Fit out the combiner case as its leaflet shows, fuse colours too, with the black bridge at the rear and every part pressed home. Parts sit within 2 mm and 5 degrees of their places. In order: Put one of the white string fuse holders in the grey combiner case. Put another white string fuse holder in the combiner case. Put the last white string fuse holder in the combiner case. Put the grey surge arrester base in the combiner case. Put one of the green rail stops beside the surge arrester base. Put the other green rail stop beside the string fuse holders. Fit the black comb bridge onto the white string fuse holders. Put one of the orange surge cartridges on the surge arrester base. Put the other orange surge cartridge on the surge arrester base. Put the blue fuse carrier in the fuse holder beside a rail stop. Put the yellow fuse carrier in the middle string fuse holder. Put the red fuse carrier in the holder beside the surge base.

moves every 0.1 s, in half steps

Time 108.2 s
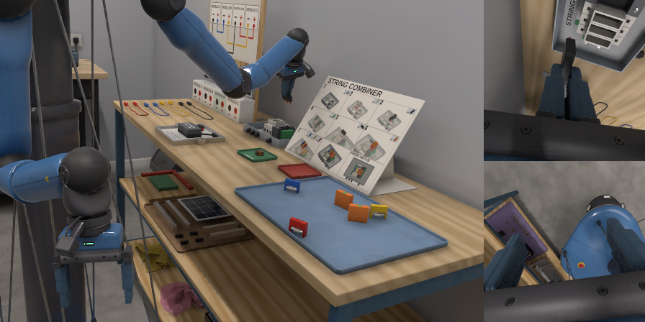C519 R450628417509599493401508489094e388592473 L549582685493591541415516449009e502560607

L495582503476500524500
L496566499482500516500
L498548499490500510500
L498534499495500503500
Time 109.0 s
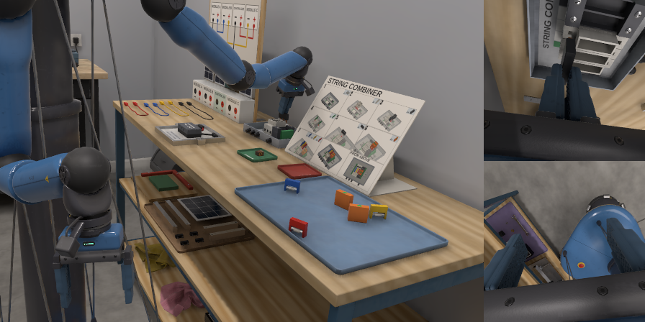C519 R450628417509599492401508489094e388592473 L549598685483594529414501448009e504554611

hold
hold
L500506500496500502500
L501512498493500502500
L501510498
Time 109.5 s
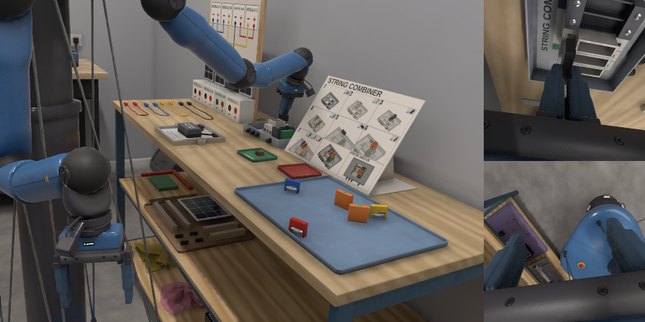C519 R450628417509599492401508489094e388592473 L549599685482595527414498448009e505553611

L500508500
L500508500
L498508499
hold
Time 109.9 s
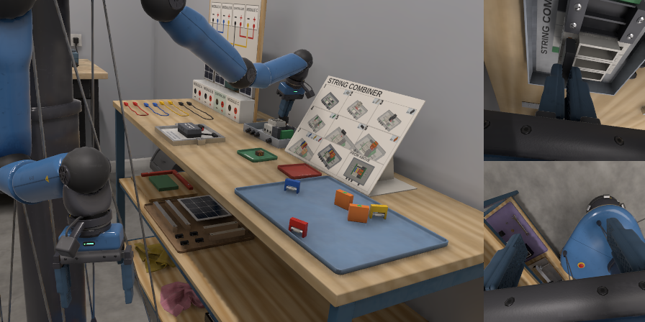C519 R450628417509599492401508489094e388592473 L549601685482595527414498448009e505553612

hold
hold
hold
L501504498
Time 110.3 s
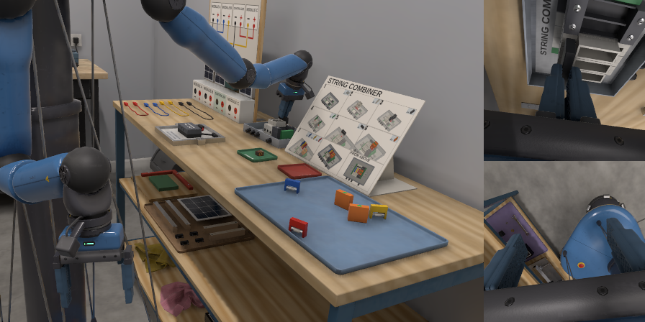C519 R450628417509599492401508489094e388592473 L549601685482595527414498448009e505553611

L501510498
L501514498498500499500
L501514498
hold
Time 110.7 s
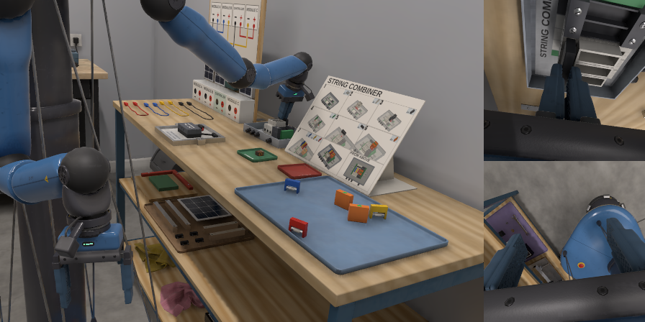C519 R449628417509599493401508489094e388592473 L549603685482594527414499448009e505553611

hold
L500508500
L500504500
L500502500
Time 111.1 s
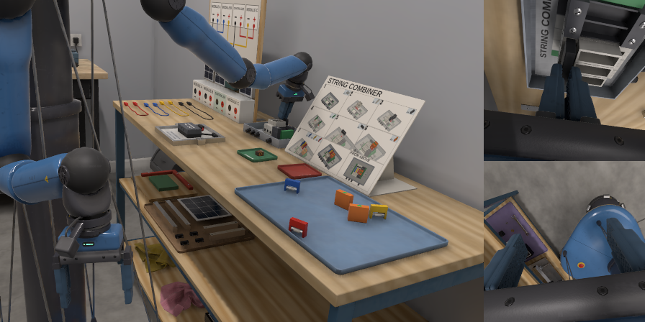C519 R449628417509599492401508489094e388592473 L549603685482595527414498448009e505553611

hold
hold
L501502498500500500510
hold
hold
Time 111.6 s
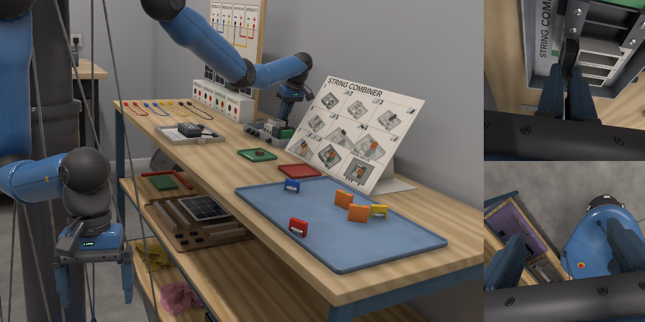C519 R450628417509599492401508489094e388592473 L549603685482595527414498448017e505553611

L500502500
hold
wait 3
R500496500 L499496502
R500482500e500484500 L499484502e499484502
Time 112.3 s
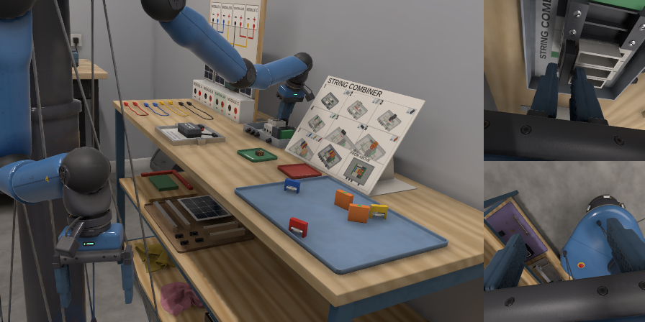C519 R450628417509599492401508489094e388592473 L549603685482595527414498448019e505553611

R500466500e500466500 L500466500e500466500
R500454500e500456500 L500452500e500456500
R499450502e501458498 L498448499e500456500
R500452500e501458498 L498450499e500458500
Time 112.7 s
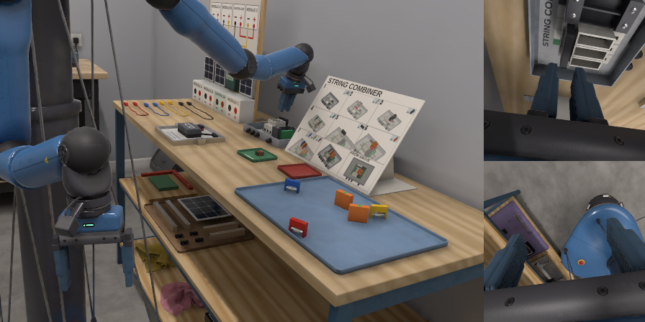C519 R450618417509599492401508489094e388584472 L549593685482595527414498448019e505545611

R500458500e500458500 L500456500e500458500
R500464500e499458502 L500466500e500458500
R500476500e498464503 L500478500e500464500
hold
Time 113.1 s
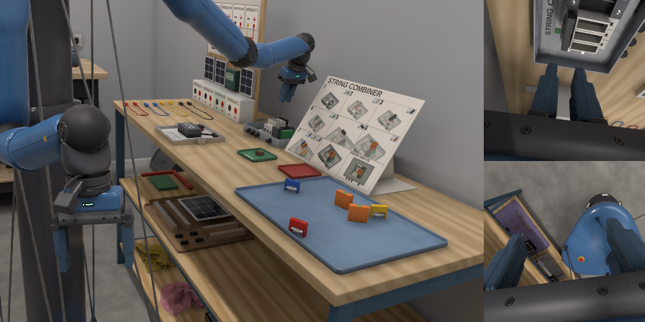C519 R450610417509599492401508489094e388575472 L549586685482595527414498448019e505536611

L500498500
hold
hold
hold
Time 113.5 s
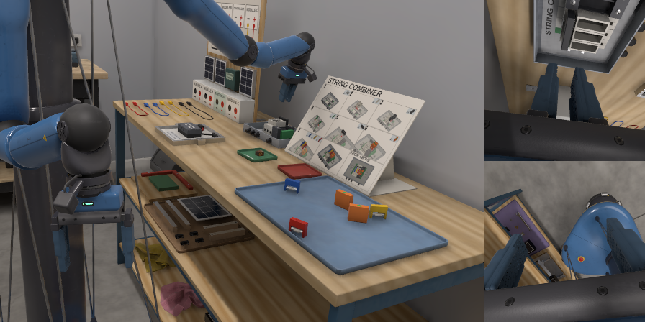C519 R450610417509599492401508489094e388575472 L549586685482595527414498448019e505535611

L498484499
L501468496501500498500
L504452485505502494500
L507442472509504489539
